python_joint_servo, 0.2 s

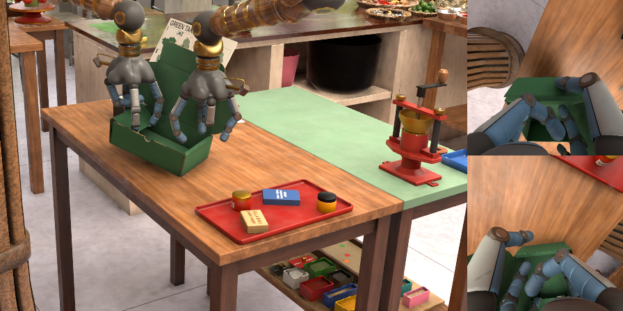R joints 28 86 -113 110 77 -70 -60, 568 -33 105, 0 0 -100, -82 57 0, 86, tips 0 -45 179, -25 0 113, 0 60 179, -60 0 179. L joints 54 80 -114 126 67 -77 -43, 506 196 104, 0 0 -100, 50 87 1, 80, tips 0 40 179, -25 0 113, 0 -60 179, -58 -1 184. Torso joints 414. Base. Camera -630 -1225 724, 69 63 -37, 69 -73 4
right.servo_j([0.480, 1.498, -1.980, 1.917, 1.347, -1.217, -1.045])
right.gripper.move(0.086)
right.move_thumb(0.000, -0.045, 0.179)
right.move_index(-0.025, 0.000, 0.113)
right.move_middle(0.000, 0.060, 0.179)
right.move_ring(-0.060, 0.000, 0.179)
left.servo_j([0.942, 1.395, -1.988, 2.192, 1.167, -1.348, -0.758])
left.gripper.move(0.080)
left.move_thumb(0.000, 0.040, 0.179)
left.move_index(-0.025, 0.000, 0.113)
left.move_middle(0.000, -0.060, 0.179)
left.move_ring(-0.058, -0.001, 0.184)
torso.move(0.414)
base.move(0.000, 0.000, 0.000)

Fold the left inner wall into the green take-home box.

right.servo_j([0.480, 1.497, -1.981, 1.917, 1.346, -1.217, -1.044])
right.move_thumb(0.000, -0.044, 0.179)
right.move_index(-0.025, 0.001, 0.113)
left.servo_j([0.941, 1.394, -1.990, 2.189, 1.168, -1.347, -0.760])
left.gripper.move(0.078)
left.move_thumb(0.000, 0.038, 0.178)
left.move_ring(-0.047, 0.003, 0.182)
